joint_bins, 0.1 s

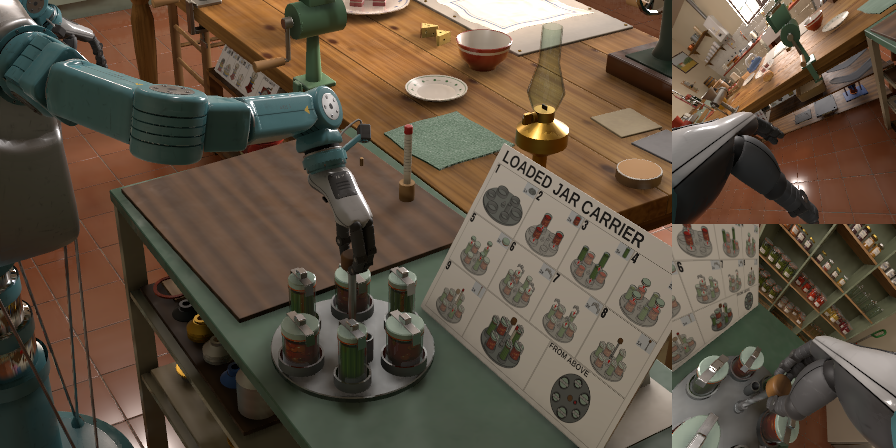R joints 44 99 -53 108 61 -93 126, 315 -617 169, 1 1 -100, -33 -94 -1, 26, tips 14 26 124, 24 67 126, 6 67 125. L joints 15 15 11 132 11 -104 10, 435 333 137, 0 0 -100, -97 -23 0, 96, tips 15 12 123, 21 -106 124, 4 -106 125. Torso joints 300. Base. Camera -605 -1577 1036, 58 63 -52, 73 -68 -1

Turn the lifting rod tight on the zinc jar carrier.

129 122 131 121 130 117 136 34 127 123 129 128 130 128 128 130 128 128 128 128 128 128 128 128 255 128 128 128 128 128 128 128 128 128 128 128 128 128
